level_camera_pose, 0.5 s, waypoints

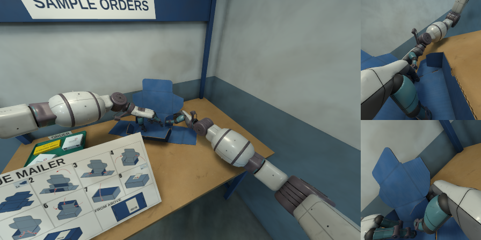R -74 508 616, -95 30 9, 12 11 99, 54, tips 21 29 153, 30 109 154, 6 96 154. L -176 531 563, 22 97 4, -96 23 -15, 62, tips 21 -2 154, 21 -114 155, 9 -54 93. Base. Head 3 40. Camera 567, 0 64 77, 100 0 0
R482627404405530509512511599054t500500500i500500500m500500500 L456633391522597504404523485062t500500500i500500500m500500500 B500500500 E500500

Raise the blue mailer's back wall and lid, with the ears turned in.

R481628405405530512516511598045t501503500i500494501m500497500 L456636391526596504405526485066t500504500
